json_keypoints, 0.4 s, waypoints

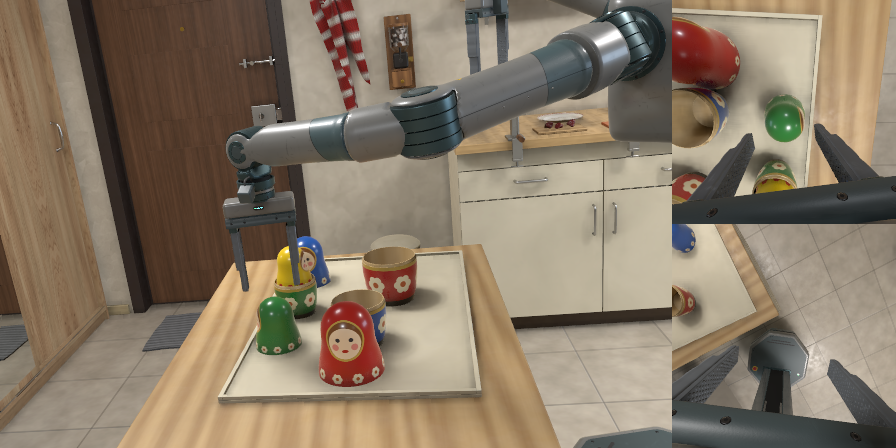R 443 12 1311, 0 0 -100, 0 -100 0, 128. L 545 719 999, 0 0 -100, 72 69 0, 86. Base. Camera -365 1520 1461, 64 -71 -29, -76 -64 -11
{"right": {"points": [443.1, 12.4, 1430.8, 442.8, 86.2, 1310.6, 442.7, -61.8, 1310.9]}, "left": {"points": [545.1, 719.8, 1119.1, 583.2, 756.2, 998.9, 506.3, 682.7, 999.3]}, "base": [0.0, 0.0, 0.000]}

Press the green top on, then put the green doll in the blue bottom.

{"right": {"points": [442.8, 12.3, 1430.9, 442.4, 86.0, 1310.7, 442.4, -62.0, 1311.1]}, "left": {"points": [543.9, 721.4, 1101.8, 582.1, 758.3, 981.8, 505.2, 684.7, 981.9]}, "base": [0.0, -0.1, 0.000]}
